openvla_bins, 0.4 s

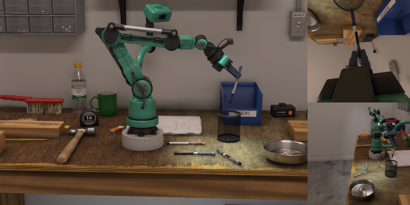R 286 -98 1777, 72 57 39, -31 -23 92, 9. Camera 1456, -1 -97 -24

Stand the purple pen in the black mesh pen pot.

126 162 135 128 128 128 0
